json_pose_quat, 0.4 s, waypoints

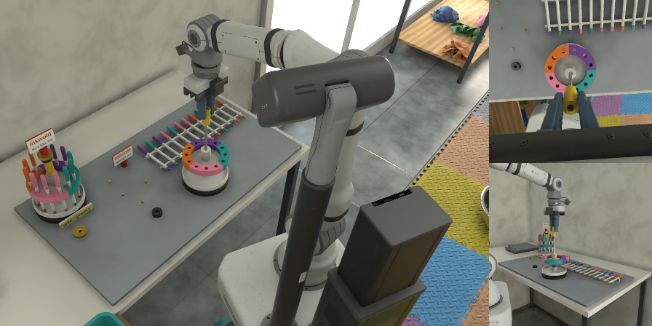R 415 134 266, -1 0 -100, 42 -91 0, 19. Base. Camera -464 499 1033, 62 -35 -70, -43 -90 6
{"arm": {"position": [0.415, 0.134, 0.266], "rotation": [0.000, 0.976, 0.216, -0.004], "gripper": 0.019}, "base": [0.000, 0.000, 0.000]}

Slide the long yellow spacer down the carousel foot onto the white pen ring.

{"arm": {"position": [0.416, 0.134, 0.224], "rotation": [-0.001, 0.977, 0.215, -0.001], "gripper": 0.016}}
